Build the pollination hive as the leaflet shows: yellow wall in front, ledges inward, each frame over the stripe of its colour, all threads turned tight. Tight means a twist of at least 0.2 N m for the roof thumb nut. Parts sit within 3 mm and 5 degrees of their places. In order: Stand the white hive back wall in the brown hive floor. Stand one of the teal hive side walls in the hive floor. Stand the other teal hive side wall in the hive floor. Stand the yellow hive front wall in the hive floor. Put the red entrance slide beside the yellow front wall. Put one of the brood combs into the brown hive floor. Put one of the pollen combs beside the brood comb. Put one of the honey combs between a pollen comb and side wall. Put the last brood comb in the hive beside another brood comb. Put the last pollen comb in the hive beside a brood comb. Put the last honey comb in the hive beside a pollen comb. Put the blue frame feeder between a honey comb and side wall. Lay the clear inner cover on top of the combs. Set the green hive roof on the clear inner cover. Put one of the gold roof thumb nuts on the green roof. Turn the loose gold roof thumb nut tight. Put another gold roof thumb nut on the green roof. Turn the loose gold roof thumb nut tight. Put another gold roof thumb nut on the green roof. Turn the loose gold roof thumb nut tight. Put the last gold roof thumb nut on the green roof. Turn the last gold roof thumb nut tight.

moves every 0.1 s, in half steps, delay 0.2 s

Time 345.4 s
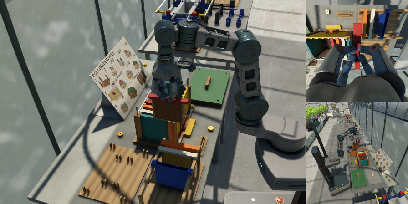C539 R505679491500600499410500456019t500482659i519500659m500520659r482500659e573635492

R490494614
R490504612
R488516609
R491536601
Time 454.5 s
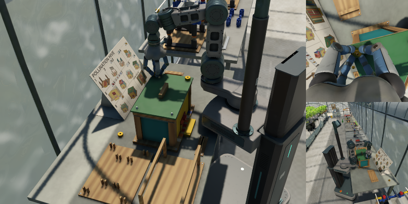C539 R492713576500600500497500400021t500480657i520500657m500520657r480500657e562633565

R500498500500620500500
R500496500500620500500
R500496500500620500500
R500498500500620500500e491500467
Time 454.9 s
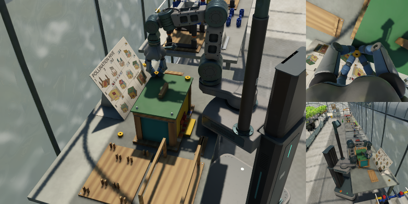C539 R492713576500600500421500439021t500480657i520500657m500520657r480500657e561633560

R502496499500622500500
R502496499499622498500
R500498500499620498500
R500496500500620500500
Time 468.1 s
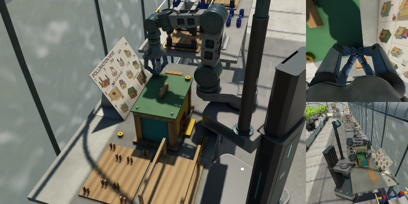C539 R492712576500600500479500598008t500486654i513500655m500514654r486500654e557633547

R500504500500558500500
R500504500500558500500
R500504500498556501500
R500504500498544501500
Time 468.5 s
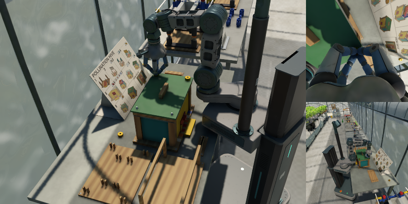C539 R492712576500600501517499598008t500486654i513500655m500514654r486500654e556633545

R502504499500532500500
R500500500500494500500
hold
hold
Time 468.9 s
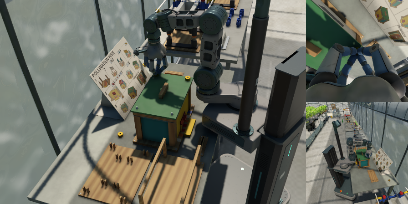C539 R492712576500600500532500595008t500486654i513500655m500514654r486500654e556633544

hold
hold
R500500500500512500500
R500500500500524500500
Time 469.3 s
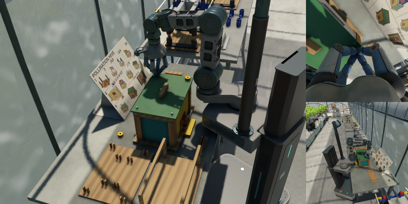C539 R492712576500600500530500595008t500486654i513500655m500514654r486500654e556633544

R500500500500528500500
R500500500500528500500
R500500500500520500500
hold
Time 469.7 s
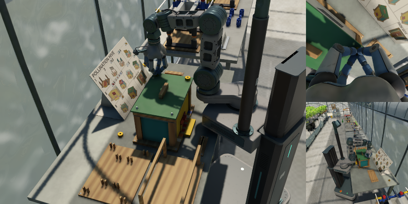C539 R492712576500600500545500589008t500486654i513500655m500514654r486500654e555633543

hold
Rt500521486i467500474m500468475
Rt500514491i476500483m500477484r523500484
Rt500499499i496500496m500496496r504500496
Rt500489503i511500503m500511503r490500503
Rt500487504i514500504m500513504r487500504
Rt500486505i515500505m500514505r485500505
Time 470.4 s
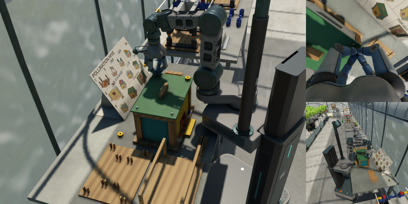C539 R492712576500600500547500588009t500486654i513500654m500514654r486500654e555633543

Rt500494502i508500502m500507502r491500503
Rt500499500i502500500r497500500
R500498500t500497499i504500499m500505499r496500499
R500482500
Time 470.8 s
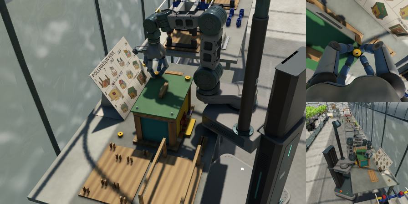C539 R492712576500600500549500587035t500472658i527500658m500526658r473500658e555633543

R497464497500498500500m500503500r497500500
R477450481500484500500
R454450461500466500500
R433478441500450500500
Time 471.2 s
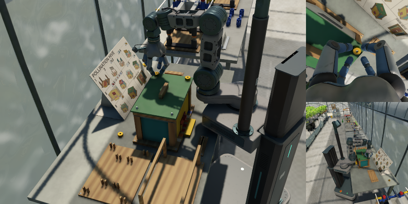C539 R492707576500600500547500588041t500470657i530500657m500530657r470500657e555633543

R423510432500442500500
R420536431500442500500
R423550432500444500500
R426558435498446501500
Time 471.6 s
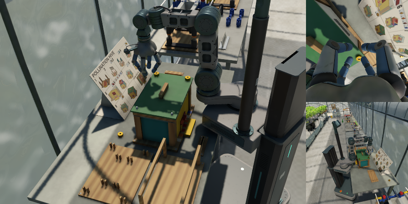C539 R477704563500600501512499599042t500470657i531500657m500530657r469500658e545633544

R427562437498448501500
R436570438499452503500
R443578435499458503500
R453580433499466503500
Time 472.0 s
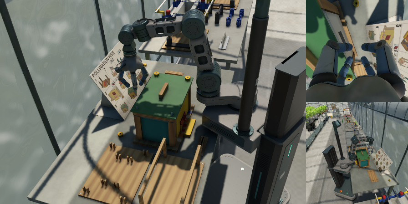C539 R462716550501600500474500596042t500470657i531500657m500530657r469500658e530637542

R458584435499470503500
R463586435501474502500
R465586434501476502500
R468586437499476503500
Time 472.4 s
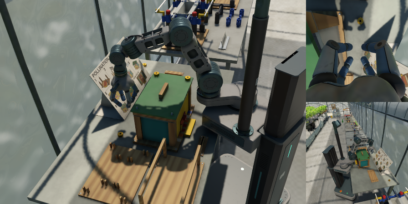C539 R452734536501600500450500587042t500470657i531500657m500530657r469500658e517644536

R470582443498478501500
R478566457498484501500
R486548471499490503500
R495524487
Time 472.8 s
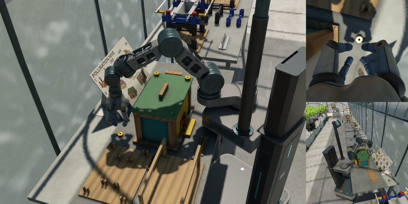C539 R445751523501600500437501578042t500470657i531500657m500530657r469500658e507653530

hold
hold
R501500502500500500500
R501502502
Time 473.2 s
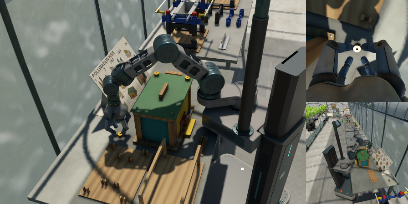C539 R444756520500600500434500576042t500470657i531500657m500530657r469500658e506654529

R500510500
R500520500
R500528500
R501530502t500505500i495500500m500494500r506500500
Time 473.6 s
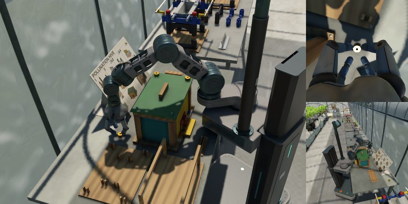C539 R444757520500600500434500576042t500470657i531500657m500530657r469500658e505655529

R501528502t500512500i489500500m500488500r512500500
R500524500i489500500m500488500r512500500
R500514500t500512500i488500500m500488500r513500500
Rt500501500i494500500m500499500r503500500
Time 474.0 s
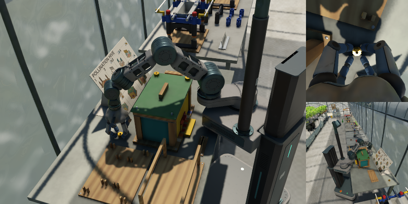C539 R444763520500600500434500576027t500477658i525500657m500523658r476500658e503658529

Rt500504497i495500496m500493496r506500496
Rt500508495i489500493m500487492r511500493
R500504500t500511494i486500491m500483491r515500491
R502486499500498500500t500510495i486500493m500485492r514500493
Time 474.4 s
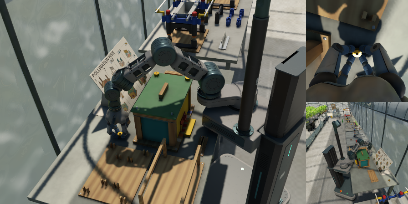C539 R444764520500600500434500576023t500479658i521500658m500521658r479500658e503658529

R502464499500490500500
R504436500500458500500
R504418500500424500500t500509496
R506410500500406500500
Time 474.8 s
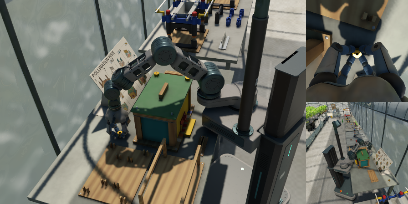C539 R444759520500600500430500571021t500480657i521500657m500520657r480500657e505654530

R509410496499400498500
R511414495499398498500
R514416497500400500500
R517418495500400500500
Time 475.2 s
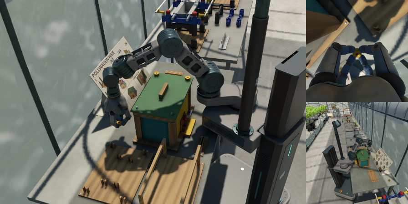C539 R446740520500600500401500510021t500480657i521500657m500520657r480500657e513648533

R521418494502398499500
R527422491502398499500
R534426488500400500500
R543430484499400498500
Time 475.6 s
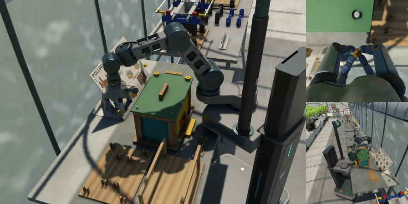C539 R450723518499600500420500440021t500480657i521500657m500520657r480500657e520643536

R553434483501400497500
R566442477502398499500
R576448475500398500500
R580454474500398500500
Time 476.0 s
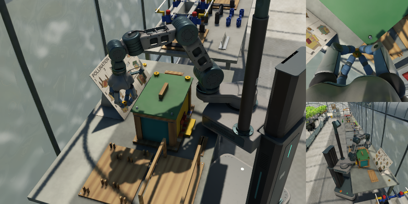C539 R460708515500600500481500402021t500480657i521500657m500520657r480500657e530638538

R582460473501400497500
R583466470501400497500
R582470473499400498500
R580478474499398498500
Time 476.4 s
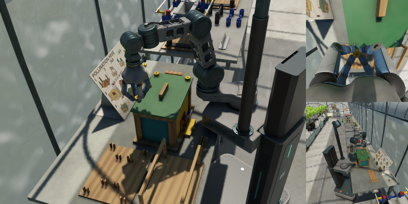C539 R477699509500600500553500415021t500480657i521500657m500520657r480500657e543634543

R580488474502398499500e544494519
R576504474500400500500e540496518
R573518472499400498500
R566538477499402498500
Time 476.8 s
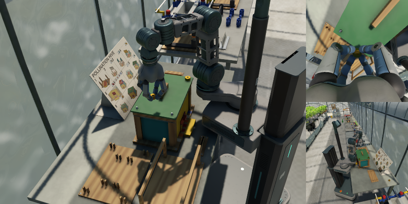C539 R494695503499600500597501474021t500480657i521500657m500520657r480500657e553633548

R559554480500410500500
R540556488500436500500
R521544494499464498500
R508524499499486498500
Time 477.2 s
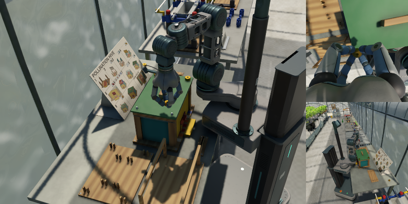C539 R507704499499600500592500540021t500480657i521500657m500520657r480500657e556633552

R502508499
hold
hold
hold
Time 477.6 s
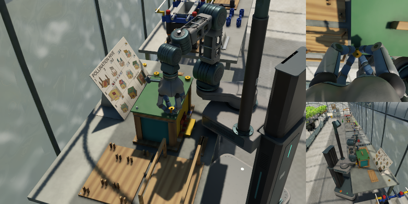C539 R509709498500600500587500550021t500480657i521500657m500520657r480500657e556633552

hold
R500508500t500511495i484500492m501483491r515500492
R500516500m501482491
R502522499m501482491r516500492
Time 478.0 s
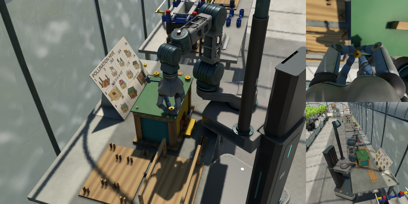C539 R509709498500600500587500549021t500480657i521500657m500520657r480500657e556633552

R500520500500504500500m501482491
R500512500500526500500
R501504502500554500500
R500500500500584500500
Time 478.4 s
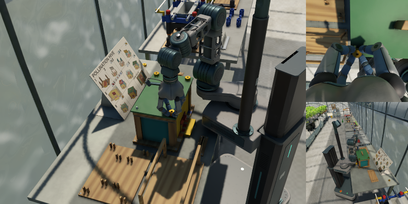C539 R509713498500600500591500542021t500480657i521500657m500520657r481500657e555633552

R500500500500606500500
R500500500500616500500
R500500500500618500500
R500500500500618500500i484500492m501482491
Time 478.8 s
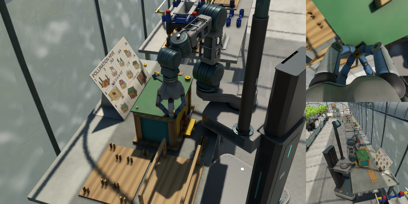C539 R509713498500600500596500473021t500480657i521500657m500520657r480500657e556633551

R502500499500618500500m501482491
R502500499500618500500m501482491
R500500500499618498500m501483491
R502500499499618498500m501482491
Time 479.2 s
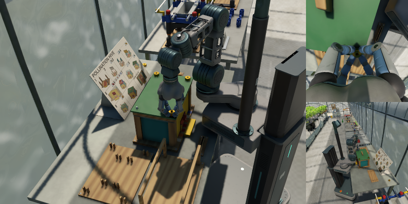C539 R509713498500600500541500409021t500480657i521500657m500520657r480500657e558633550

R502500499500618500500m501482491e515502483
R502500499500618500500m501482491
R502500499500618500500m501482491
R500500500500618500500m501482491
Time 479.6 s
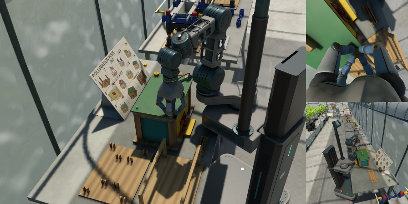C539 R509713498500600500457500410021t500480657i520500656m500520657r480500657e561633547

R502500499499618498500m501482491
R502500499499618498500m501482491
R500500500500618500500m501482491
R500498500500618500500m501482491
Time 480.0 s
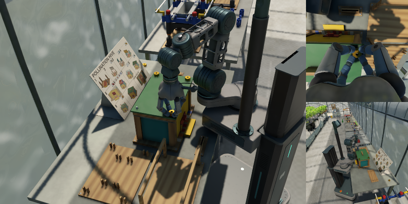C539 R509713498500600500403500474021t500480657i520500656m500520657r480500657e564634543

R500498500500618500500m501482491
R499500498500618500500m501482491
R499498498500618500500m501482491
R500498500500618500500m501482491
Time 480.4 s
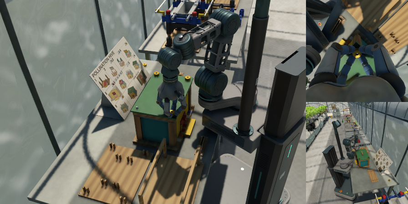C539 R509713498500600500418500557021t500480657i520500656m500520657r480500657e567634539

R500500500500618500500m501482491
R500498500500618500500m501482491
R500498500501618502500m501482491
R500498500501618502500m502482491
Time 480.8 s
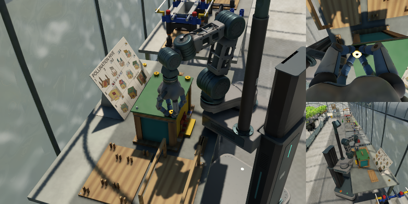C539 R509713498501600500490500600021t500480657i520500657m500520657r480500657e571635532

R500498500500614500500t500508496i488500494m501486493r512500494
R500498500500596500500t500503499i496500498m500495498r504500498
R500498500500568500500t500499500i501500500m500501500r499500500
R500498500500514500500t500497500i503500500m500503500r497500500
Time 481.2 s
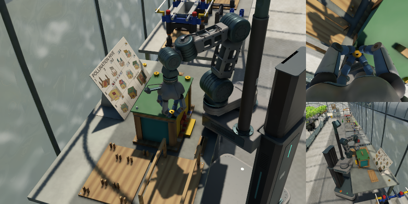C539 R509713498500600500565500576022t500480657i521500657m500520657r480500657e574635526

R500500500500460500500t500495500i505500500m500505500r495500500
R500500500500416500500t500494500i506500500m500506500r494500500
R500500500500390500500t500496500i504500500
R501500502500382500500m500502500
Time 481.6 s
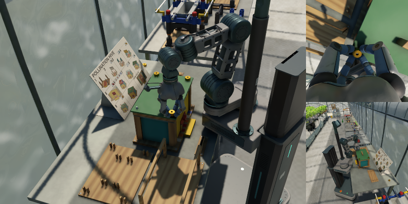C539 R509713498500600500549500587031t500475657i526500657m500525657r475500657e573635527

R501500502500380500500r499500500
R500500500500380500500
R500500500500380500500
R500500500500380500500
